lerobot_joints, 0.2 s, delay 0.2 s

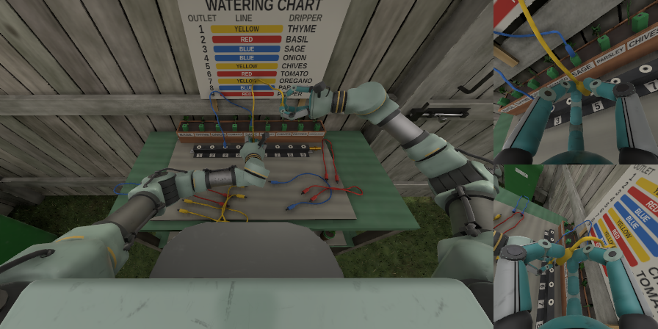R joints 60 49 -53 97 -74 49 -155, 584 -115 325, 34 91 -25, 94 -32 10, 8, tips 0 -26 132, 4 -1 133, -5 -3 133. L joints 52 9 -84 96 13 -104 -152, 613 -21 126, 95 3 -32, 3 -100 -2, 5, tips 0 21 145, 5 -1 147, -4 -1 147. Torso joints 429. Base. Head 0 53. Camera 101 -3 636, 60 0 -80, 0 -100 0
{"right_j1.pos": 60.4, "right_j2.pos": 49.3, "right_j3.pos": -53.1, "right_j4.pos": 97.4, "right_j5.pos": -73.7, "right_j6.pos": 48.7, "right_j7.pos": -155.1, "right_grip.pos": 6, "right_thumb_x.pos": 0.0, "right_thumb_y.pos": -26.0, "right_thumb_z.pos": 131.7, "right_index_x.pos": 4.4, "right_index_y.pos": -0.9, "right_index_z.pos": 133.3, "right_middle_x.pos": -5.1, "right_middle_y.pos": -2.6, "right_middle_z.pos": 132.9, "left_j1.pos": 51.6, "left_j2.pos": 9.4, "left_j3.pos": -83.7, "left_j4.pos": 95.6, "left_j5.pos": 13.4, "left_j6.pos": -103.9, "left_j7.pos": -152.5, "left_grip.pos": 3, "left_thumb_x.pos": 0.0, "left_thumb_y.pos": 21.5, "left_thumb_z.pos": 144.6, "left_index_x.pos": 5.0, "left_index_y.pos": -1.3, "left_index_z.pos": 146.7, "left_middle_x.pos": -4.1, "left_middle_y.pos": -1.3, "left_middle_z.pos": 146.5, "t1.pos": 429.2, "forward.pos": 0.0, "left.pos": 0.0, "turn_left.pos": 0.0, "pan.pos": -0.1, "tilt.pos": 52.8}

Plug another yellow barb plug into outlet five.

{"right_j1.pos": 61.6, "right_j2.pos": 47.5, "right_j3.pos": -52.5, "right_j4.pos": 79.1, "right_j5.pos": -74.4, "right_j6.pos": 51.6, "right_j7.pos": -162.8, "right_grip.pos": 15, "right_thumb_x.pos": 0.0, "right_thumb_y.pos": -18.2, "right_thumb_z.pos": 128.5, "right_index_x.pos": -16.6, "right_index_y.pos": -9.8, "right_index_z.pos": 113.3, "right_middle_x.pos": 16.0, "right_middle_y.pos": -9.3, "right_middle_z.pos": 113.9, "left_j1.pos": 52.5, "left_j2.pos": 4.8, "left_j3.pos": -85.7, "left_j4.pos": 81.3, "left_j5.pos": 10.4, "left_j6.pos": -98.4, "left_j7.pos": -150.4, "left_grip.pos": 33, "left_thumb_x.pos": 0.0, "left_thumb_y.pos": -10.6, "left_thumb_z.pos": 123.9, "left_index_x.pos": -35.5, "left_index_y.pos": 20.4, "left_index_z.pos": 99.7, "left_middle_x.pos": 36.0, "left_middle_y.pos": 20.8, "left_middle_z.pos": 99.5, "t1.pos": 429.2, "forward.pos": 0.0, "left.pos": 0.1, "turn_left.pos": 0.0, "pan.pos": 0.0, "tilt.pos": 52.7}
